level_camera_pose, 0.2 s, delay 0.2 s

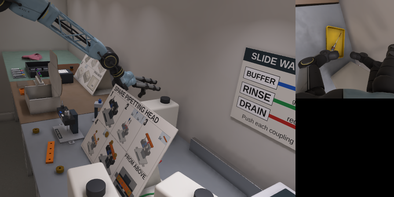R -21 467 1161, 49 80 36, 83 -55 10, 30, tips 0 -28 158, 30 124 157, 0 25 161, -30 124 157. Camera 592, 3 37 93, 100 -8 0
R495617540549580536583445510030t500500500i500500500m500500500r500500500

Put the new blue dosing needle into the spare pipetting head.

R476604540552582525541451577030
